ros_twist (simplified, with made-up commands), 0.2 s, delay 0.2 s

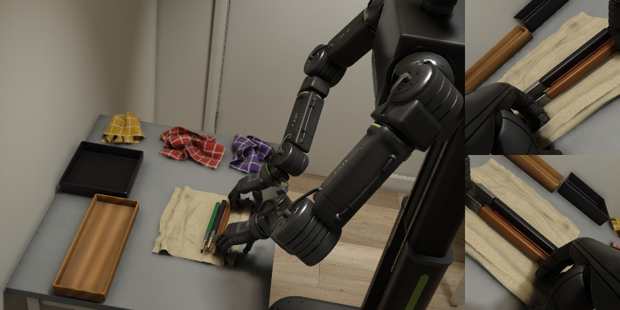R 350 -40 13, -2 9 -100, 100 -5 -2, 34, tips 12 17 104, 18 62 105, 4 65 105, -11 63 102, -23 65 92. L 353 103 14, -2 -8 -100, -100 4 2, 35, tips 12 -17 105, 17 -62 106, 4 -67 105, -11 -63 102, -23 -64 92. Base. Camera 336 1093 1111, 5 -78 -63, -98 -15 11

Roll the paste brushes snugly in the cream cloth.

right_twist: {linear: {x: -0.014, y: 0.003, z: -0.002}, angular: {x: -0.02, y: -0.04, z: 0.00}}
right_gripper: {position: 0.050}
right_thumb: {thumb_x: 0.000, thumb_y: -0.013, thumb_z: 0.000}
right_index: {index_x: 0.000, index_y: 0.011, index_z: 0.000}
right_middle: {middle_x: 0.000, middle_y: 0.018, middle_z: 0.003}
right_ring: {ring_x: 0.000, ring_y: 0.014, ring_z: 0.000}
right_little: {little_x: 0.000, little_y: 0.014, little_z: 0.000}
left_twist: {linear: {x: -0.014, y: 0.000, z: -0.001}, angular: {x: -0.02, y: -0.01, z: 0.00}}
left_gripper: {position: 0.048}
left_thumb: {thumb_x: 0.000, thumb_y: 0.013, thumb_z: 0.000}
left_index: {index_x: 0.000, index_y: -0.013, index_z: 0.000}
left_middle: {middle_x: 0.000, middle_y: -0.013, middle_z: 0.000}
left_ring: {ring_x: 0.000, ring_y: -0.013, ring_z: 0.000}
left_little: {little_x: 0.000, little_y: -0.007, little_z: 0.000}
cmd_vel: {linear: {x: 0.000, y: 0.000}, angular: {z: 0.00}}
